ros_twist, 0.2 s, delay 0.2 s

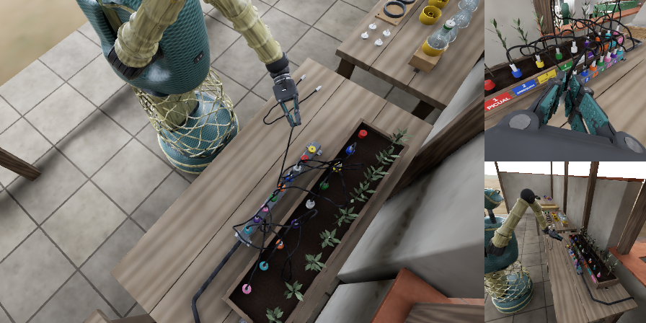R 707 -49 154, 73 -57 -37, -68 -65 -35, 11. Camera 931 -605 1100, -28 30 -91, 81 59 -5

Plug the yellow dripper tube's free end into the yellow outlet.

twist: {linear: {x: 0.071, y: 0.003, z: 0.008}, angular: {x: -0.74, y: -0.29, z: 0.82}}
gripper: {position: 0.000}
